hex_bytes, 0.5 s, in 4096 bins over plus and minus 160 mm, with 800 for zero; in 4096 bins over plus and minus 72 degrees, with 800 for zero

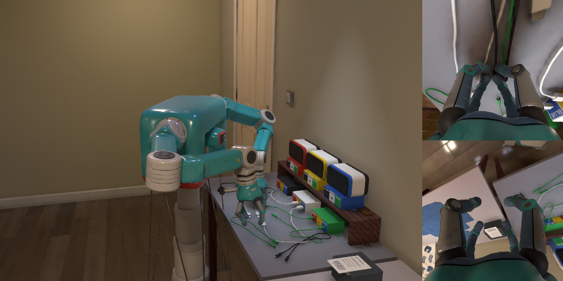R 130 601 1195, 16 99 -2, 82 -12 56, 55, tips 0 -34 123, 34 0 123, 0 34 123, -34 0 123. L 216 796 1743, 4 99 -10, 43 7 90, 16, tips 0 15 123, 15 0 123, 0 -14 123, -9 0 120. Base. Camera 816, 0 27 96, 100 1 0

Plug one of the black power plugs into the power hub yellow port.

8008008008008008009008008008008008008008008008008008008007C281576F800800800DFB8008008008008008008008008007CC800806800800800
